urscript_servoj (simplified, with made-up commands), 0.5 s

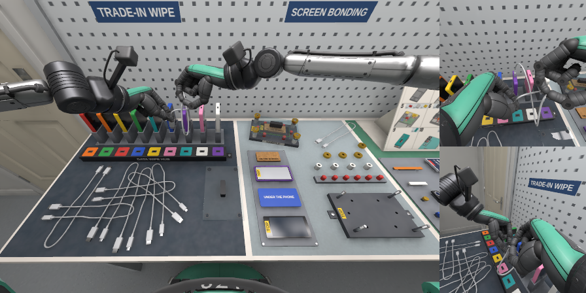R joints 106 38 -102 105 120 -19 11, 471 95 258, -17 61 -77, 69 64 35, 0, tips 17 40 107, 19 53 108, 6 45 65, -10 42 57, -22 41 52. L joints 122 71 -119 127 63 -42 95, 489 143 205, 11 -56 -82, -98 -21 1, 0, tips 15 -39 124, 17 -52 125, 6 -44 67, -10 -41 60, -21 -41 54. Torso joints 286. Base. Head 0 43. Camera 118 0 489, 67 0 -74, 0 -100 0
right: servoj([1.8552, 0.6709, -1.7796, 1.8251, 2.0881, -0.3263, 0.1964])
right: rq_move(255)
right: set_thumb([0.017, 0.040, 0.107])
right: set_index([0.019, 0.053, 0.108])
right: set_middle([0.006, 0.045, 0.065])
right: set_ring([-0.010, 0.042, 0.057])
right: set_little([-0.022, 0.041, 0.052])
left: servoj([2.1305, 1.2345, -2.0774, 2.2233, 1.0969, -0.7388, 1.6524])
left: rq_move(255)
left: set_thumb([0.015, -0.039, 0.124])
left: set_index([0.017, -0.052, 0.125])
left: set_middle([0.006, -0.044, 0.067])
left: set_ring([-0.010, -0.041, 0.060])
left: set_little([-0.021, -0.041, 0.054])
set_torso([0.286])
set_base([0.000, 0.000, 0.0000])
set_head([-0.0007, 0.7559])

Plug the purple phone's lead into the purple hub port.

right: servoj([1.4804, 0.9060, -1.5766, 1.8616, 2.1973, -0.4020, -0.2687])
right: rq_move(254)
right: set_thumb([0.018, 0.045, 0.104])
right: set_index([0.020, 0.048, 0.106])
right: set_middle([0.006, 0.044, 0.065])
right: set_ring([-0.011, 0.042, 0.058])
right: set_little([-0.021, 0.041, 0.053])
left: servoj([1.9802, 1.0235, -2.0835, 2.1730, 0.8426, -0.6885, 1.9219])
left: set_thumb([0.016, -0.043, 0.122])
left: set_index([0.018, -0.050, 0.123])
set_torso([0.284])
set_base([0.000, 0.000, 0.0001])
